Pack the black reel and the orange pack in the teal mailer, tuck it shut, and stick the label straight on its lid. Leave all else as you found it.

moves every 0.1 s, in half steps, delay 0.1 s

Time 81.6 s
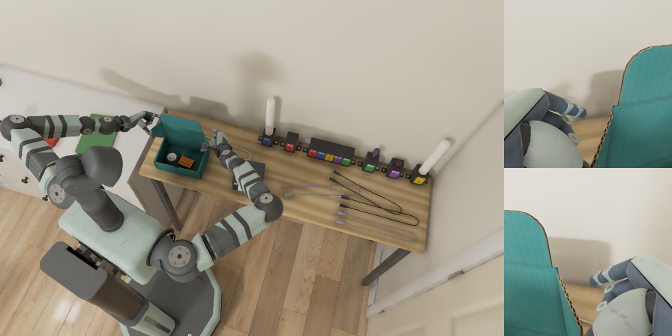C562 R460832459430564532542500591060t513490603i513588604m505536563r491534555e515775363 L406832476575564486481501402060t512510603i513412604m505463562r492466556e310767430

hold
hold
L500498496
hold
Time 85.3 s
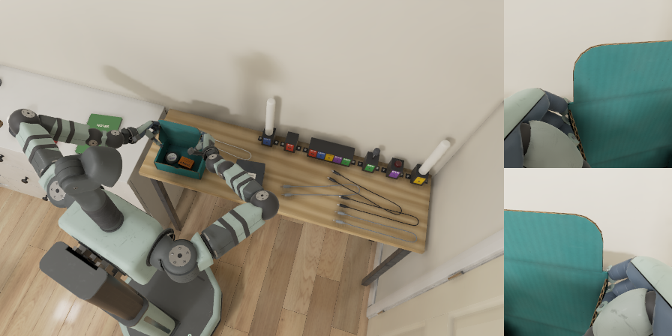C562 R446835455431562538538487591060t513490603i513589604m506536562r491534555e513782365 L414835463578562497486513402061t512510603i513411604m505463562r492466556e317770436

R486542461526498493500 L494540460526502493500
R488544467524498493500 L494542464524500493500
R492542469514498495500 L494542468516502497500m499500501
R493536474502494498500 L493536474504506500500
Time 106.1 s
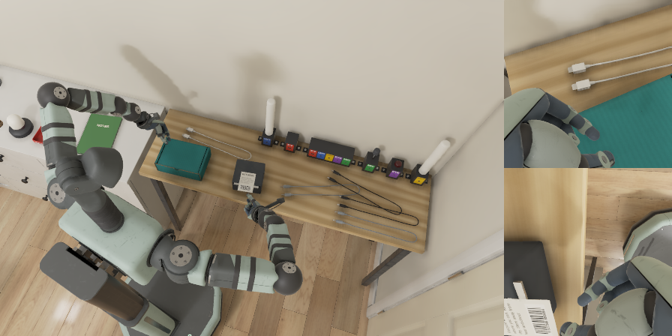C562 R501854404458521588494596474012t513522604i513556606m505537563r491534555e526779311 L416841465543571444483446418007t513475604i513447605m505464563r492466555e348743444

hold
hold
hold
hold
R496500500 L498500500
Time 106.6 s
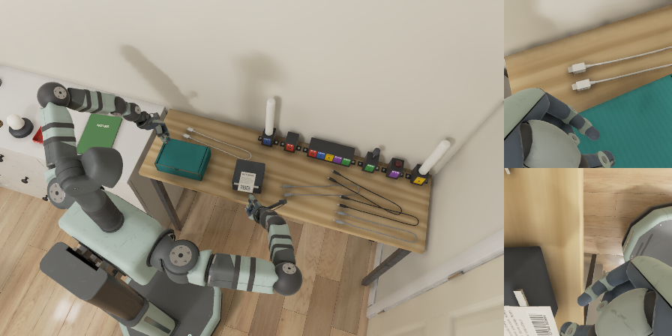C562 R501854404458521588495597474012t513522604i513556606m505537563r491534555e526779311 L416841465543571444483446418007t513475604i513447605m505464563r492466555e348743444

hold
hold
hold
R491498516
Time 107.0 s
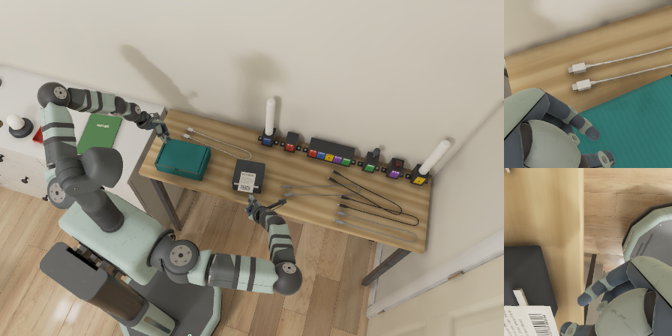C562 R501854405458521588495597474012t513522604i513556606m505537563r491534555e526779311 L416841465543571444483446418007t513475604i513447605m505464563r492466555e348743444

R484498531
R484498533
R486498527
R489498521
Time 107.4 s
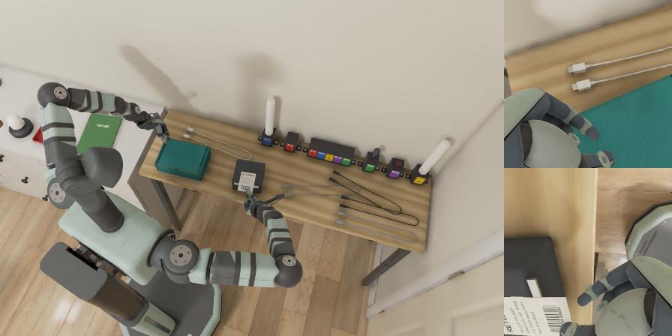C562 R498854411458521588495597474012t513522604i513556606m505537563r491534555e527780318 L416841465543571444483446418007t513475604i513447605m505464563r492466555e348743444

R489498517
R491498512
hold
hold
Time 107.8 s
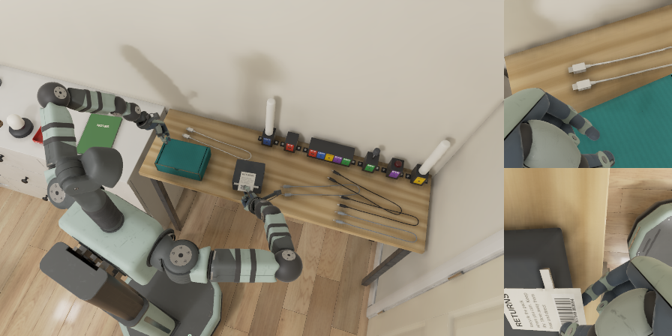C562 R497854414458521588495597474012t513522604i513556606m505537563r491534555e527780321 L416841465543571444483446418007t513475604i513447605m505464563r492466555e348743444

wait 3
R500498498
hold
R500498498
hold
hold
Rt500502500i500498500
Rt500505500i500494500
hold
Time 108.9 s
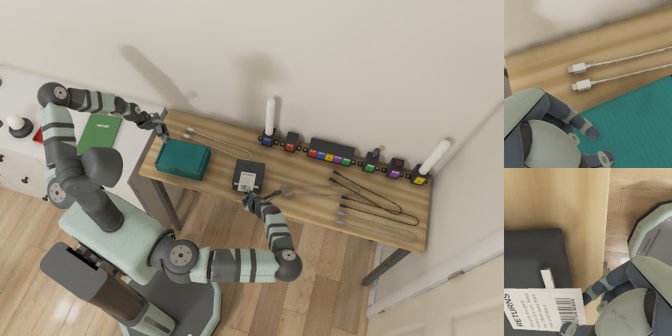C562 R497854414458521588495597474011t513523604i513555606m505537562r491534555e527780321 L416841465543571444483446418007t513475604i513447605m505464563r492466555e348743444

Rt500504500i500494500m501500500
Rt500504500i501494500
Rt500504500i501494500
Rt500504500i501494499
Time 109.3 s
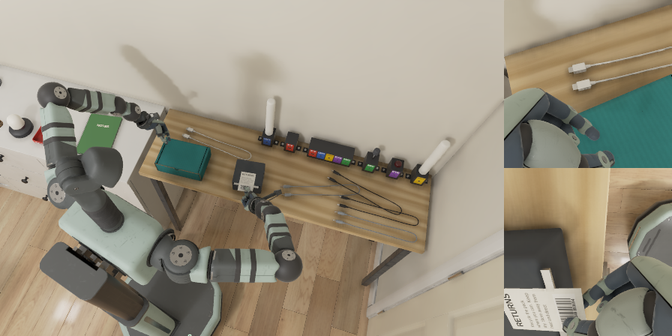C562 R497854414458521588495597474001t513528604i514548606m506537562r491534555e527780321 L416841465543571444483446418007t513475604i513447605m505464563r492466555e348743444

Rt500504500i501495499
R498498498t500504500
R498490498t500504500
R498480498t500502499i500498499
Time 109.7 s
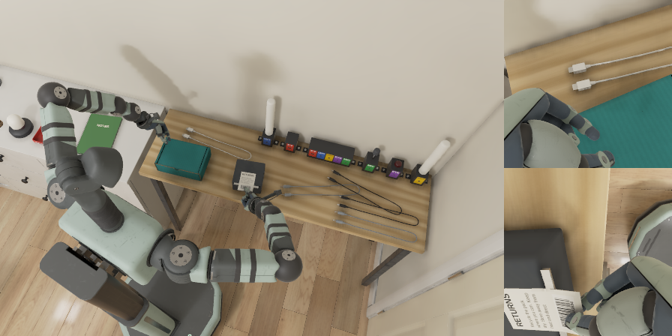C562 R497853414458521588495597474000t513532605i515544606m506537562r491534555e527780320 L416841465543571444483446418007t513475604i513447605m505464563r492466555e348743444

R498464494t500506497i500493497m500500498r500500499
R497448488t501510496i502489496m500500497r500500497
R493438474i502490496
R484440465m500500497
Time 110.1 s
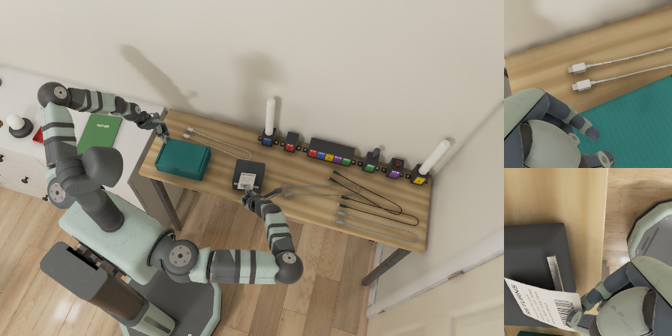C562 R497845412458521588495597475000t513533604i515542605m506537560r491534553e527776315 L416841465543571444483446418007t513475604i513447605m505464563r492466555e348743444

R454462491500502502500t501510496r500500498
R420488532500502506500m500500497r500500498e503508550
R401502554502502508500r500500498
R399504558502504508500m500500497r500501498
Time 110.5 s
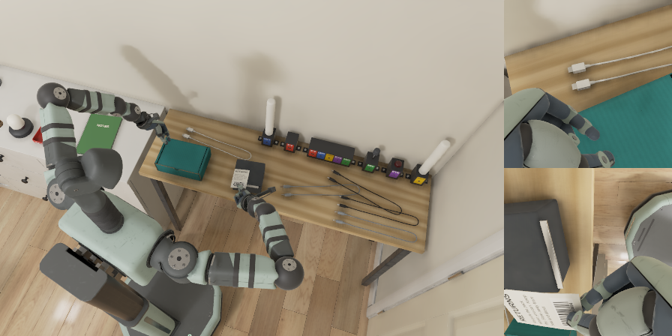C562 R485839413459520589492596475000t513533604i515542605m506537557r491534551e527776321 L416841465543571444483446418007t513475604i513447605m505464563r492466555e348743444

R397502556502504506500r500501498
R395502554502504506500
R397502552502504506500m500500498r500501498
R399502554502504508500e466526602
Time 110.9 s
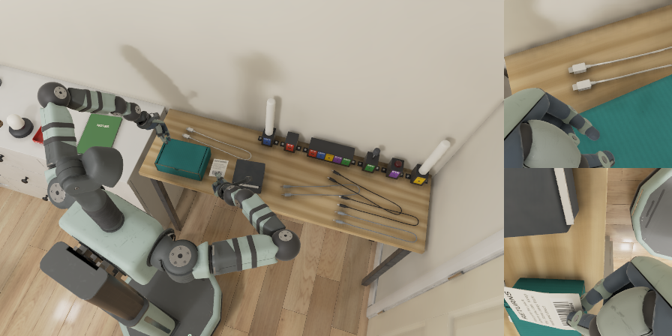C562 R461840427461517590486596476000t513533604i515541605m506537554r491535548e524779344 L416841465543571444483446418007t513475604i513447605m505464563r492466555e348743444

R401504554502504508500
R401506554502504508500
R407504551504502506500
R415502545504502506500
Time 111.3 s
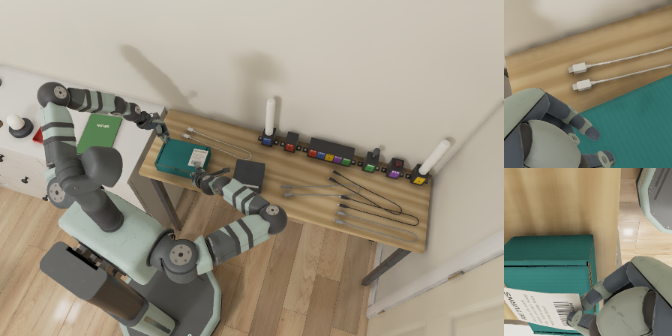C562 R443841438462514591480595477000t513533604i515541605m506537553r491536547e514784364 L416841465543571444483446418007t513475604i513447605m505464563r492466555e348743444

R430502536502502504500
R444502527500502504500
R469502512
R490500501
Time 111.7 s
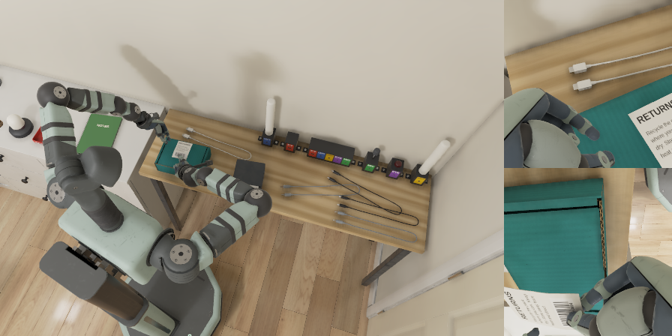C562 R429841445463512592477595478000t513533604i515541605m506537553r491536547e505786373 L416841465543571444483446418007t513475604i513447605m505464563r492466555e348743444

L500498496
R502498496502500500500
hold
hold
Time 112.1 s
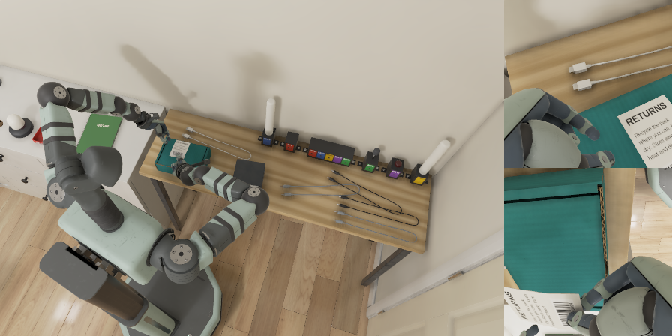C562 R429841445463511592477595479000t513533604i515541605m506537553r491536547e505786373 L416841465543571444483446418007t513475604i513447605m505464563r492466555e348743444

hold
hold
R502500498
R504500498
hold
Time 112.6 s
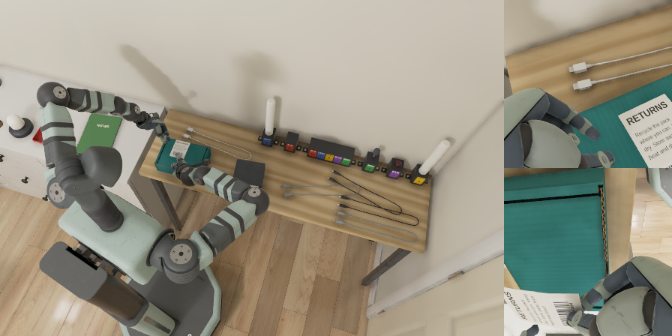C562 R429841446463511592477595479000t513533604i515541605m506537553r491536547e505786373 L416841465543571444483446418007t513475604i513447605m505464563r492466555e348743444

R502498496
R500498496
Rt502510497m500501499
R500506502494500500500 L510502495
R500518508482502501500 L527508489
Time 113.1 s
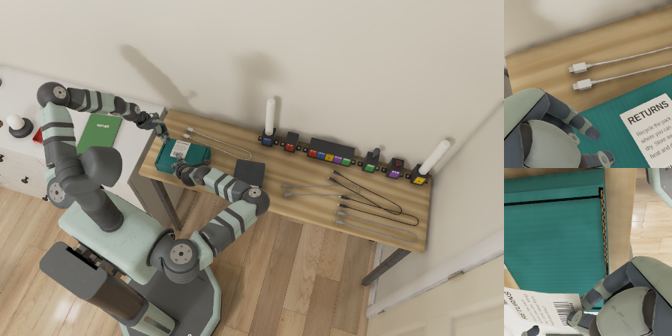C562 R429842445463512592477595479000t513533604i515542605m506538553r491536547e505786373 L416841465543571444483446418007t513475604i513447605m505464563r492466555e349743444

R501524512474504503500 L541514486
R501528512474504503500 L545516487500498500500
R502524508480502501500 L541516486
R500518504 L537516486
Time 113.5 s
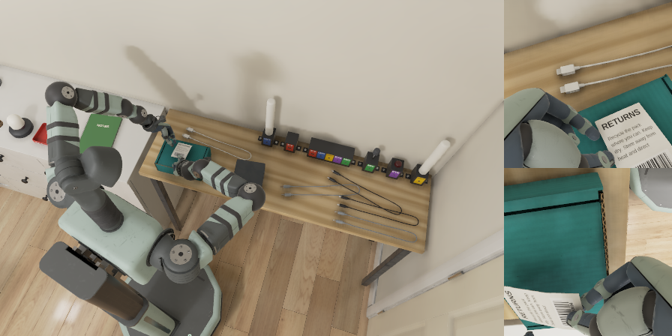C562 R429848448465527590475590463000t513534604i515542605m506538552r491536547e501785378 L424844463544571444483446418007t513475604i513447605m505464563r492466555e356745446

R500510498 L531518488
R500504496 L523520489
R502500498500500500500 L514522493
R500500498 L506522496
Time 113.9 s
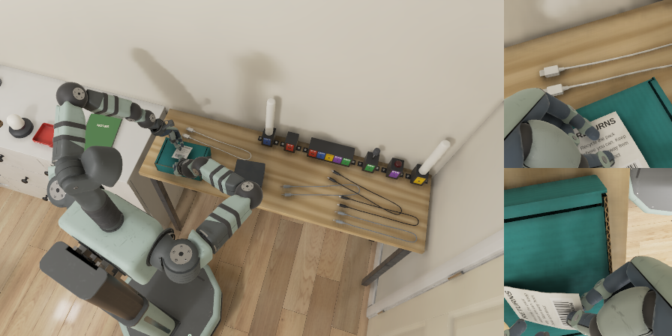C562 R429850448465529589475589461000t513534604i515542605m506538552r491536547e500786378 L430849461544571445484446418007t513475604i513447605m505464563r492466555e361748448

L500522498
L500518498
L500512496
L500506496
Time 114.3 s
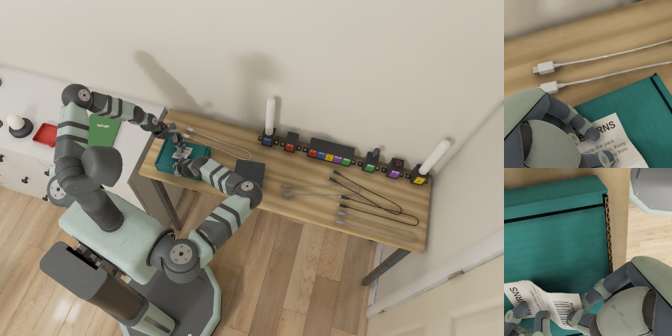C562 R429850449465529589475589461000t513534604i515542605m506538552r491536547e500786378 L430853462544571444483446418006t513475604i514450604m505464563r492466555e363751449

L498504498500500500500i499495501
L498502498
Li498493502
Rt501495500i499502500 Li498492502
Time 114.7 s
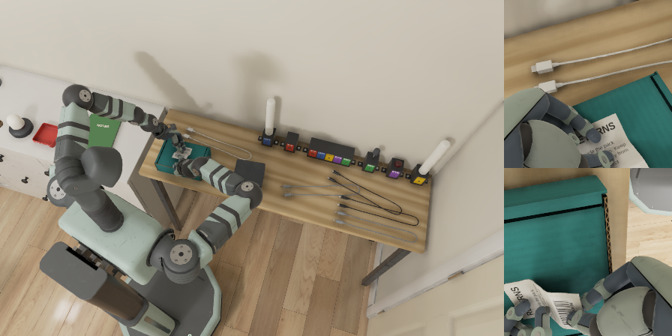C562 R429850448465529589475589461000t513534604i515542605m506538552r491536547e500786378 L431853461544571444483446418005t513475604i514451604m505464563r492466555e363751449

Rt501493501 Li498491502
Rt502492501 Li498490502
Rt500491501i499502500r500501499 Li498489502
Rt499492500i500502500 Li498488502
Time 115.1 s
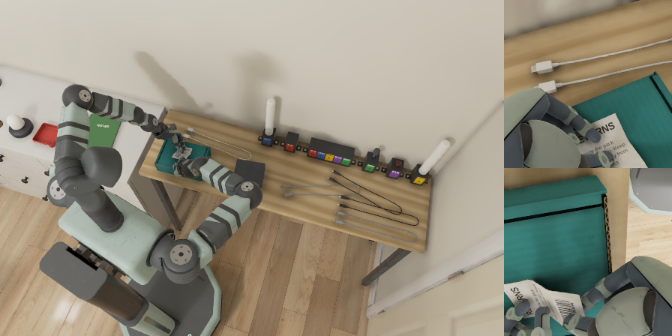C562 R429850448465529589475589461003t514525605i514543605m506538552r491536547e500786378 L431853461544571444483446418005t513475604i513450604m505464563r492466555e363751449

Rt498493500i500502500
Rt498493500i501503501 Li498487502
Rt498492500i500504501
Rt498493500i500505502 Li497486502
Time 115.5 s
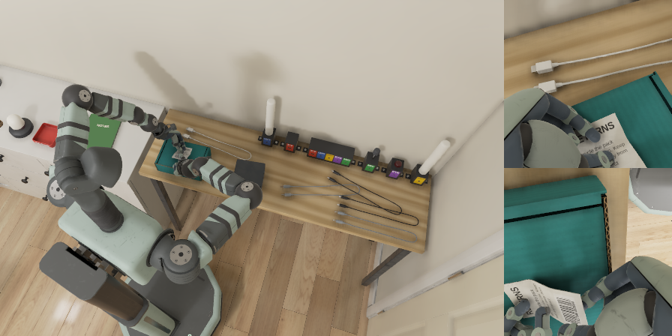C562 R429850448465529589475589461013t512516605i515546605m506538552r491537547e500786378 L431853461544570444483446418006t513475604i513449604m505464563r492466555e363751449

Ri500505501
Ri499504501 Li497485502
hold
Rt500500499i499501500
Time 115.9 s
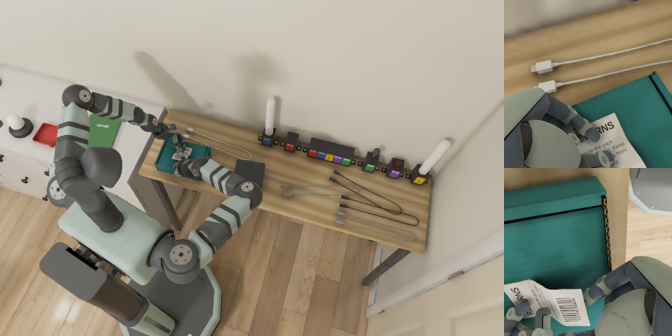C562 R429850448465529589475589461019t511512605i514550606m506538552r491537547e500786378 L431853461544571444483446418006t513475604i513449604m505464563r492466555e363751449

Rt500501499i499500499 Li497484502
Ri499499499
Ri500498500 Li497483502
Ri500498500
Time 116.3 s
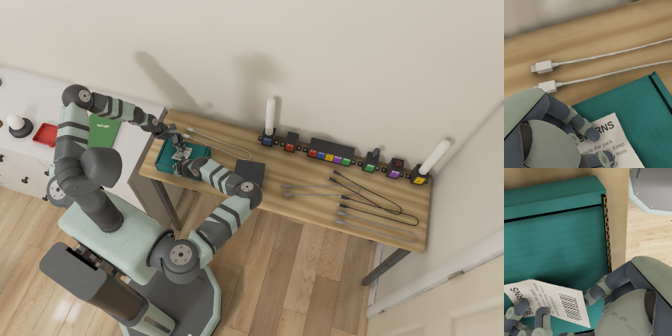C562 R429850448465529589475589461018t511513604i513549605m506538552r491537547e500786378 L431853461544570444483446418006t513475604i513449604m505464563r492466555e363751449

R500498496i501498500 L498506500
R498498492 L498508500i497482502
R499498488i501499500
R497498484i501499500 Li497481502
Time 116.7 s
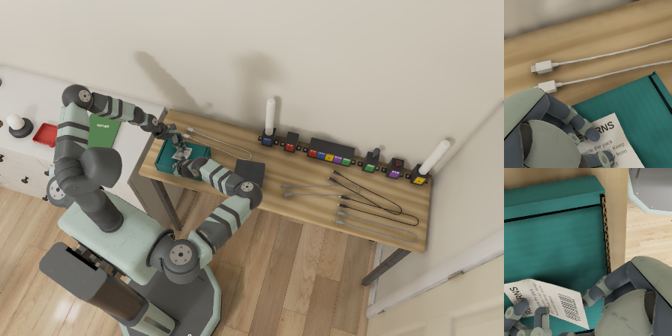C562 R429850448465529589475589461018t511513604i514549606m506538552r491537547e500786378 L431853461544570444483446418006t513475604i513449604m505464563r492466555e363751449

R495498482 Li497480503
R493496478i499498499e504508494
R493496476i499499499 Li496478502
R493496476
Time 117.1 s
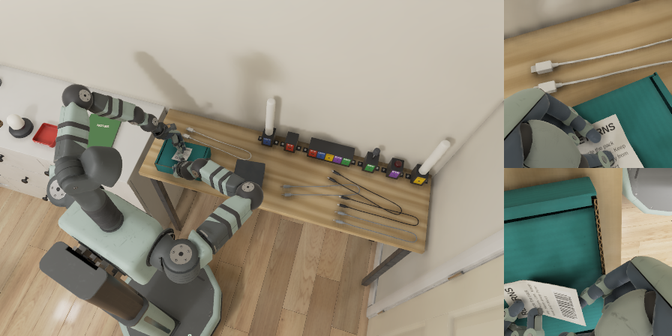C562 R428850445465529589475589461017t511513604i514549606m506538552r491537547e501787377 L431853461544570444483446418005t513475604i513451605m505464563r492466555e363751449

R497498482t500499500i501502500 Li496476501
R497500484i501502500 Li496477501
R497500482t500498500i501502500 Li496477501
R495498480i501502500 Li496476501
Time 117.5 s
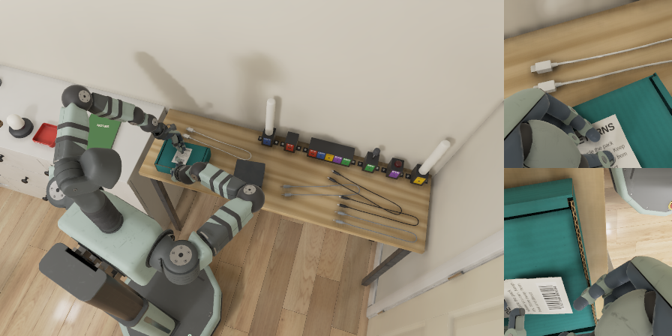C562 R427849440465529589475589461019t511512604i515550606m506538552r491537547e502787376 L431853461544570444483446418006t513475604i513449605m505464563r492466555e363751449

R497498486i501502500 Li496475501
R498498494i501502500
Ri501501500 Li496474501
Ri501500500
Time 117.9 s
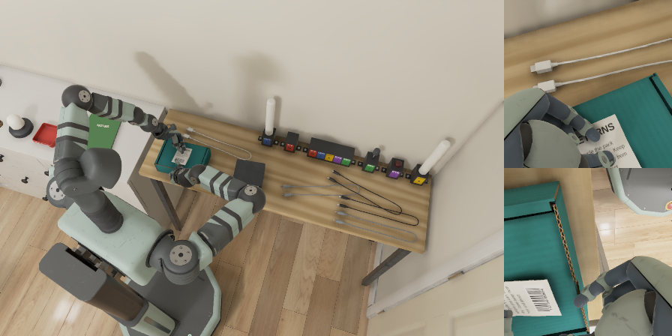C562 R427849438465529589475589461021t511511604i516552605m506538552r491537547e503787376 L431853461544570444483446418006t513475604i513449605m505464563r492466555e363751449

Ri501500500 Li496474501
Li496473501
hold
R500500502 Li496472500
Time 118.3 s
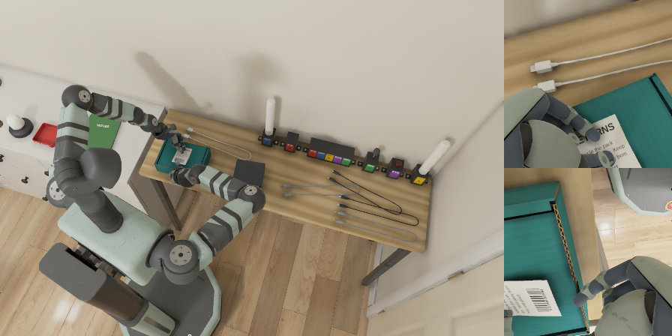C562 R427849439465529589475589461021t511511604i517552606m506538552r491537547e503787376 L431853461544570444483446418006t513475604i513449605m505464563r492466555e363751449

hold
Li496472500
hold
Li496472500
R506498494t502505501i497510500m500499508r500498507 L496504502
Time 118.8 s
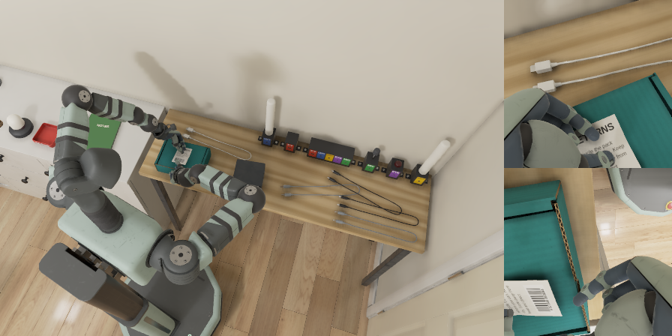C562 R427849439465529589475589461021t511511604i517552606m506538552r491537547e502787376 L431853461544570444483446418007t513475604i513448605m505464563r492466555e363751449

R525490479t502501501i497513500 L496492498i496471500e490496499
R544484464t501497500i496515500 L495482488
R553480455t500494500i497510500m499500504r500499504 L490486467i497478500
R555480453 L486500457i498486500
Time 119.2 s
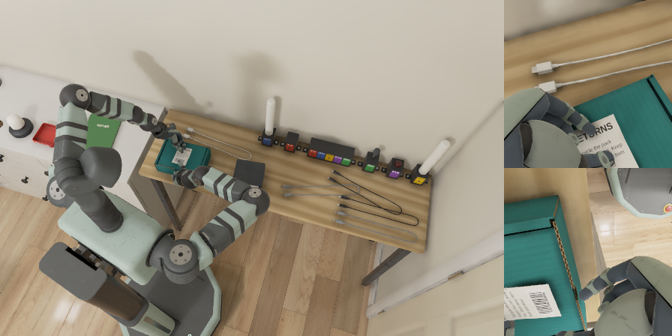C562 R434846433465529589475589461030t512510605i513568606m505537560r491534554e510784369 L430849458544571445483446417016t513475604i511429606m505464563r492466555e360749448

R555478453 L486522461i498496500
R546482461m500500501 L488536471i498504500
R527490478 L489536479i498507500
L491526483i498506500
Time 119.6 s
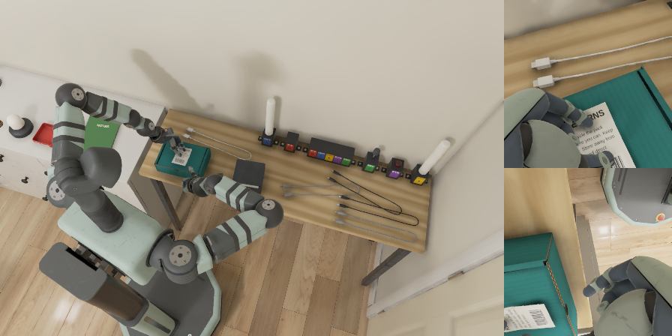C562 R443843425465529589475589461033t512508605i512570606m505537562r491534556e517781359 L429851455546571447483449416014t513475604i513434607m505464563r492466555e359750448

L493506486i497503500
L491492479i497499500
L488492465i497499500
L486500457i499502500
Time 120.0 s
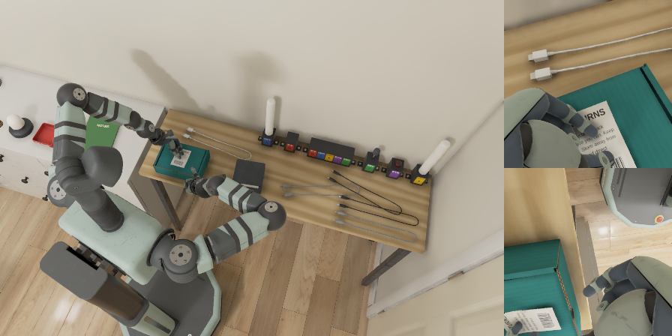C562 R444843426465529589475589461033t512508605i512570606m505537562r491534556e517781359 L428851452544571445483446417010t513475604i512441606m505464563r492466555e358748448

L490514467i501505499
L495522484i501505499
L498518494
L498508496
